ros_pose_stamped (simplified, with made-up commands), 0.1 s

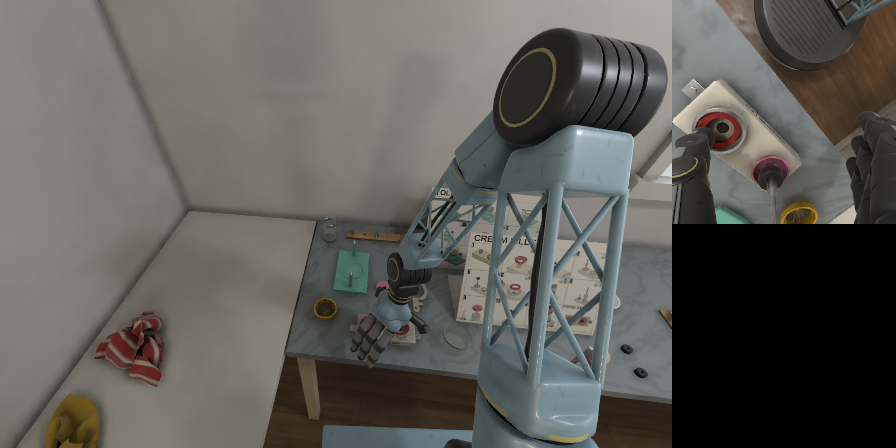R 452 79 897, -11 11 -99, -67 73 16, 152, tips 0 -92 176, 30 91 178, 0 90 178, -30 91 178. Base. Camera 23 206 1736, 73 2 -68, 3 -100 0
pose: {position: {x: 0.4518, y: 0.0789, z: 0.8973}, orientation: {x: 0.360, y: -0.929, z: -0.072, w: 0.032}}
gripper: {position: 0.1523}
thumb: {thumb_x: 0.0000, thumb_y: -0.0923, thumb_z: 0.1757}
index: {index_x: 0.0303, index_y: 0.0911, index_z: 0.1782}
middle: {middle_x: 0.0000, middle_y: 0.0904, middle_z: 0.1782}
ring: {ring_x: -0.0303, ring_y: 0.0905, ring_z: 0.1780}
base: {forward: 0.0000, left: 0.0000, turn_left: 0.000}

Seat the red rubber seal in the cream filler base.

pose: {position: {x: 0.4518, y: 0.0781, z: 0.8852}, orientation: {x: 0.361, y: -0.929, z: -0.075, w: 0.033}}
index: {index_x: 0.0303, index_y: 0.0907, index_z: 0.1783}
middle: {middle_x: 0.0000, middle_y: 0.0907, middle_z: 0.1780}
ring: {ring_x: -0.0303, ring_y: 0.0906, ring_z: 0.1784}
